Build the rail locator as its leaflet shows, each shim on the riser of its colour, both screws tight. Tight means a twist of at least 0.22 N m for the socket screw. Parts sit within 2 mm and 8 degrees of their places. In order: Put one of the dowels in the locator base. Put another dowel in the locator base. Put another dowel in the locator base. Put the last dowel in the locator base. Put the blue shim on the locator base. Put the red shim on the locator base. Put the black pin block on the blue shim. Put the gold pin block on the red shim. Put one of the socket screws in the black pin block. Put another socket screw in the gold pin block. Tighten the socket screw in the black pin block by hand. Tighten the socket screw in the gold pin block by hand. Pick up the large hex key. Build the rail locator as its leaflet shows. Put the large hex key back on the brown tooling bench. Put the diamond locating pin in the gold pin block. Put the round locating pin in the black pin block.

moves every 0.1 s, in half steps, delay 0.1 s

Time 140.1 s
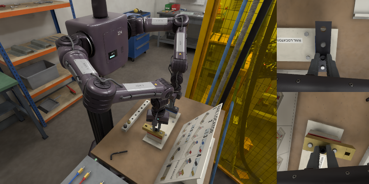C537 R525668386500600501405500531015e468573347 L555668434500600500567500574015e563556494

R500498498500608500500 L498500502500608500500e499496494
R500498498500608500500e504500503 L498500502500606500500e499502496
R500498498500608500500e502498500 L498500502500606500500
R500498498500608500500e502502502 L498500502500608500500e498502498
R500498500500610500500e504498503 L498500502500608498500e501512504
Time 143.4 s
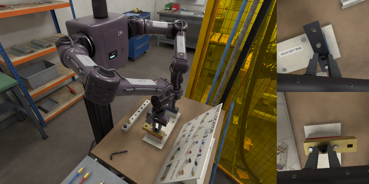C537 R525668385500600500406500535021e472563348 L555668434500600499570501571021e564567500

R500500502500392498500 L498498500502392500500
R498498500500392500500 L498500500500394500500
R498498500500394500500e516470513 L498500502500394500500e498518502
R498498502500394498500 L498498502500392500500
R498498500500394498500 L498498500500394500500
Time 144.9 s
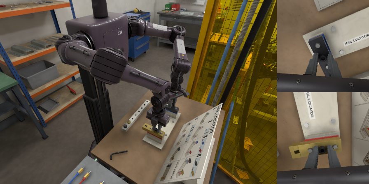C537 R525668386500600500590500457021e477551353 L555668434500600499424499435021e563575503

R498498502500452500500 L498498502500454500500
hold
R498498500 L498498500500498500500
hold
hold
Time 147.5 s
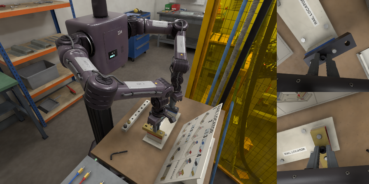C537 R525668386499600500424500435015e469571347 L555668434500600500472500596015e564563498

R500500498500610500500 L498496502500608500500
R500500498500608500500e504504503 L498496502500608500500
R500500498498608500500 L498496502500606500500e496472479
R500500498498610500500e505498503 L498496502500608500500
R500500498500610500500e504500503 L498496502500608500500e498490491
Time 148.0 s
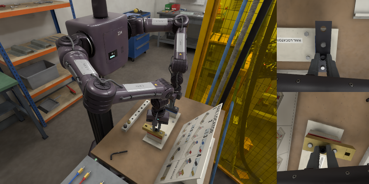C537 R525668386500600500409500540015e468574347 L555669434499600500575500567015e563554493

R500500498500610500500e505498503 L498496502498608500500
R500500498500610500500e504500503 L498496502498606500500e498500498
R500500500500608500500e502502502 L498496502500606498500e500506500
R500500500500608500500e504500503 L498496502500606498500e500506498
R500500500500606500500 L498496502500606500500
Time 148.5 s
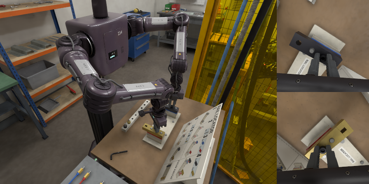C537 R525668386500600500477500597015e468574347 L555669434500600500598500481015e563554493

R500500500500600500500 L498496502500598500500e500500500
R500500500500584500500 L498496502500580500500
R500498500500548498500e502506502 L498496502500546500500
R500498500498516498500
hold
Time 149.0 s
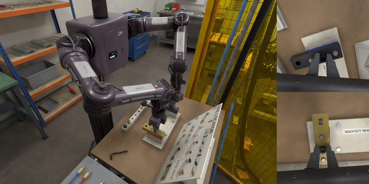C537 R525668386500600500553500585015e467576347 L555669434500600500555500417015e563553492

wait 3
L500494502
hold
hold
R500498500500500500510 L498494502500500500510
R500498500500500500506 L498494502500500500506
hold
hold
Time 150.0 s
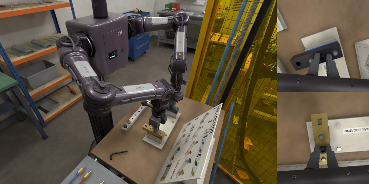C537 R525668386499600500554500584015e467576347 L555669434499600499555500417015e563553493

hold
hold
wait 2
L498498502
hold
R498500502500492500500 L498498502500494498500
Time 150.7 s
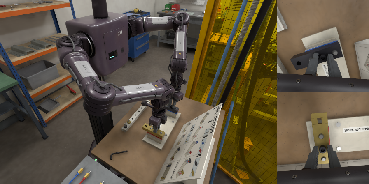C537 R525668386500600500554500584021e467576347 L555668434499600500555500417021e563553493

R498500500500464500500 L498498502500466498500
R498498500500436498500 L498500502500434500500
R498498502500414498500 L500500502500412500500
R498498502498398500500e513476505 L500498502500400500500
R500498502498392500500 L498498502500394500500
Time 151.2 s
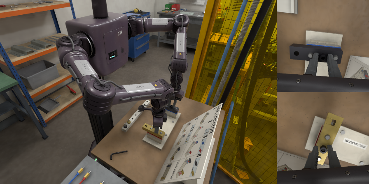C537 R525669385500600500492500600021e468573347 L555668434500600500594500466021e564558496

R498498502500392500500 L498500502500392500500
R496498499500394500500e511476504 L498500500500392500500
R498498500500394500500 L498498500500392500500
R498498500500394498500 L498498502500394500500
R498500502500394498500e513472507 L498498502500394500500e499520506
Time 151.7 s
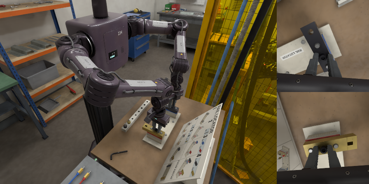C537 R525668386500600500411500545021e471566348 L555668434500600500577500563021e564565499

R498498502498392500500 L498498502500392500500
R498498502498392500500 L498498500500394500500
R496498501500392500500 L498500502500394500500
R498498500500394500500e514470511 L498500502500392500500e498518500
R498498500500394500500 L498498500500392500500
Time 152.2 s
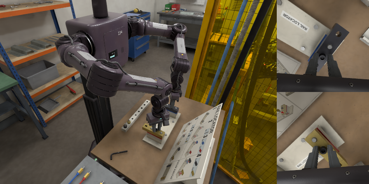C537 R525668386500600500410500456021e473560350 L555668434500600499496501600021e564570502

R498498500500392498500 L498498500500394500500
R498500502500392498500 L498498502500394500500
R498498502500394500500e510486510 L496498501502392500500e499504494
R498498502500394500500e507494505 L498500500500392500500e502494492
R496500499500392500500e505498505 L498498498500392500500
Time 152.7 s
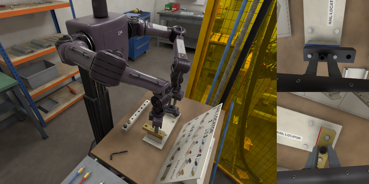C537 R525668386500600500491500400021e476553353 L555668434500600500412500548021e563574503

R496500499500392500500e502504500 L496498501500394500500e501500496
R498498500500394498500e500500500 L498498502500394500500
R498498500500394498500e502502500 L498498500500394500500e501500496
R498498502500394500500e504502503 L498500502500394502500e501496496
R498498502500402500500e504504503 L498498500500402500500
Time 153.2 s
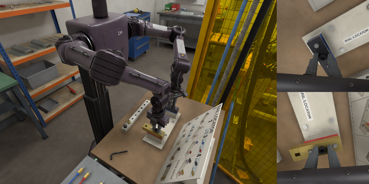C537 R525669386500600500581500441021e476552353 L555668434500600500413500451021e563574503

R498498502500420500500 L498498502500418500500
R498500500500454500500 L498500502500454500500
R498498500 L498498502
hold
hold
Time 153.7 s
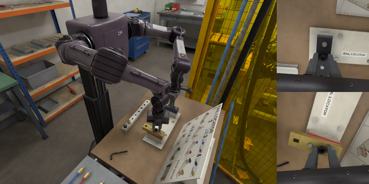C537 R525668386500600500599500486021e477551354 L555668434500600500446500416021e563575503

hold
hold
L498500500
L498502500
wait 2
R498500502500500500479 L498498502500500500479
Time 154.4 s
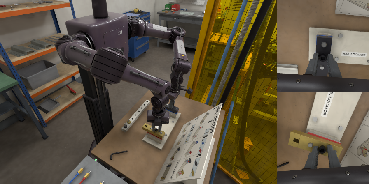C537 R525669386500600500599500485021e477551354 L555668434500600500446500416021e563575503

hold
hold
hold
hold
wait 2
R500498500500520498500 L498498502500520500500
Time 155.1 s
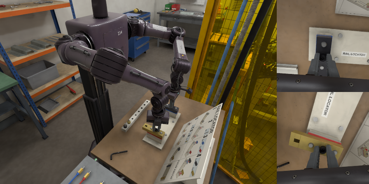C537 R525669386499600500599501485015e477551354 L555668434500600500446500416015e563575503

R500498500500552498500 L498498502500550500500
R500498500500578500500 L498498502500578500500e504480493
R500498500500596500500 L498498500500596500500
R500498500500606500500 L498498500500604500500
R500498500500608500500 L498498500500608500500
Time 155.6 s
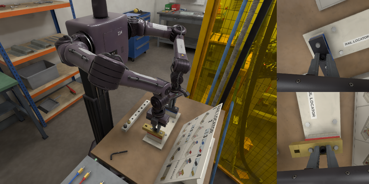C537 R525669386500600500577501436015e475556351 L555668434500600500410500456015e563572502

R500498500500608500500 L498498500500608500500e502478488
R502498500500608500500 L498498502498606500500
R502496500500606500500 L498498502498606500500
R502496500498608500500e495524497 L498498500500608500500e501474486
R502496500498608500500 L498498500500608498500
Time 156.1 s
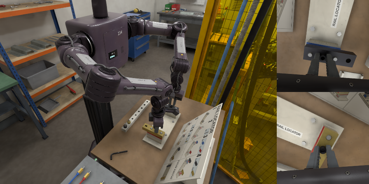C537 R525669386499600500485500401015e471565348 L555668434499600499416500554015e564567500

R502496500500606498500 L498498500500606498500
R502496498500608498500 L498498500500606500500
R502496498500608500500e494520499 L498498502500608500500e499474484
R502496498500606500500 L498498502498608500500
R502496498498608500500 L498498502498608500500
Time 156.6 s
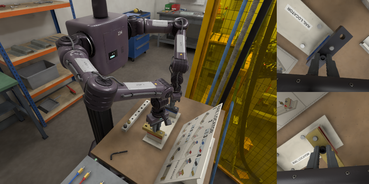C537 R525669386499600501404500471015e468573347 L555668434500600500513500599015e564559496

R502496498498608500500e500510502 L498498502500606500500e496472481
R500496498498608500500e500498500 L498498502500606500500
R500496498500606500500e502502502 L498498502500606500500e498492491
R500496498500606500500e505498503 L498498502500608498500
R500496498498608500500e504498503 L498498502500608500500e498502498
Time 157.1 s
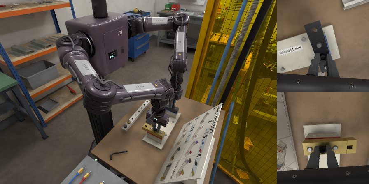C537 R525669386500600501425499567015e468574347 L555668434500600500591500541015e563553492

R500496498498608500500e507492504 L498496502500608500500
R500496500500606500500 L498496502500606500500e500502498
R500496500500606500500e504498503 L498496502500606500500e501510504
R500496500500602500500e504498501 L498496502500602500500e502506500
R500496500500594500500 L498496502500592500500
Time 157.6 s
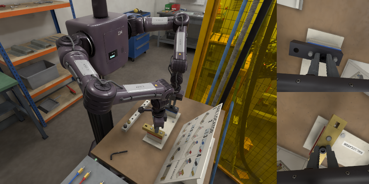C537 R525669386499600500518500598015e468574347 L555668434500600500583500444015e563554493

R500496500498566498500 L498496500500566500500e499498494
R500496500500530498500 L498496500500530500500
hold
hold
hold
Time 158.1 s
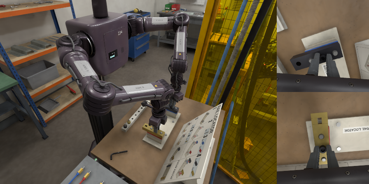C537 R525669385500600500554500584015e467576347 L555668434499600500555500417015e563554493

R498496502
R498494502
hold
R497494504
L498494502
hold
L498498502
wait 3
R497494504500500500500
R497494504500500500510 L498498502500500500510
R497494504500500500507 L498498502500500500507
hold
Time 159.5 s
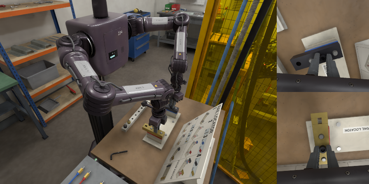C537 R525669385500600500554500584015e467576347 L555668434499600500555500417015e563554493

hold
hold
hold
hold
R498498500
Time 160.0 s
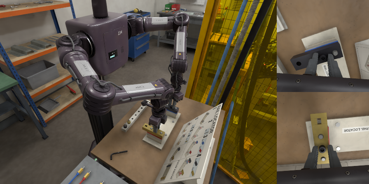C537 R525668386500600500554500584022e467575347 L555668434499600500555500417022e563554493

hold
hold
R498490502 L498488502
R498470502 L498468502
R490460498500482500500e503460495 L492454498495488503500
R475468493500448500500e494454489 L479452494488464508500
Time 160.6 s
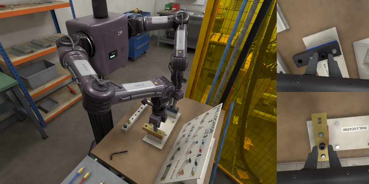C537 R525664386500600500552499585022e467574347 L555664434499600500556500417022e563552494

R462482488500420500500e481466484 L469456490483442515500
R454498485500404500500e473480482 L466464485482432521500
R455508483498398500500e471480482 L464470485483428525500
R453514480498398500500 L462472484484428529500
R455516483500398500500 L462468484485430534500
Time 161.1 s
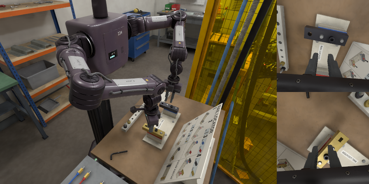C537 R515663382500600500473500596022e461565342 L547654430487597480593505463022e563553509

R454518485500396500500 L462468486489430536500e492522551
R453520482500396500500 L462468486490432539500e490520549
R453522482500398500500e468500487 L462468484492434541500e491520547
R453522482500396500500e468500487 L464468485495434546500e489522543
R453522482500396500500e471494490 L464468487496438550500e485522542
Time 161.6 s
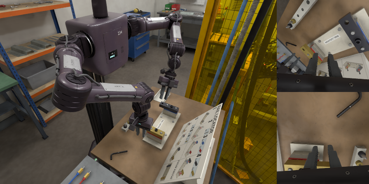C537 R502668377500600500405500531022e452563338 L537645426473587458589539524022e561559524

R455520483500396498500e473492493 L464470487498442551500e485520536
R454520485500396498500e467496489 L468472487499448547500
R454520485500396498500e457516489 L473474491500458541500e495510515
R455520483498396500500e453522491 L481480494500472531500e493510517
R453522482498396500500e455520493 L486488497500484518500
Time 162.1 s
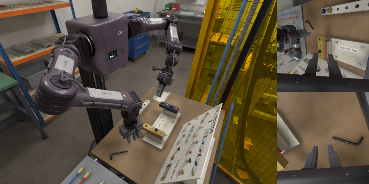C537 R489675372500600500429500429022e439564335 L529637422463572441542570558022e557565535

R455522483500398500500e449518492
R456520483500400500500e454516497 L498498500500498502500
R458518485500406500500e457516500
R465520491500426500500e465514499
R481524494500456498500e487510502
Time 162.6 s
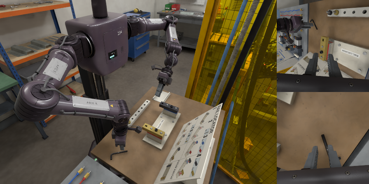C537 R478680368499600500503500400022e428568334 L528637422462570440537571560022e556565536

R493522496500480498500
hold
hold
R500498502500500500500
hold
hold
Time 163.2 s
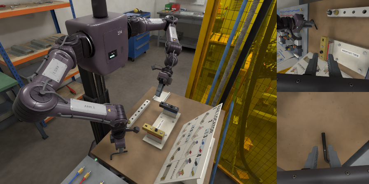C537 R476684367500600500518500402022e426569334 L528637422462570440538571560022e556565536

hold
R498500502 L500500502
L500502502
hold
R500500502
hold
R500500500
R499510496498498500500 L498498502
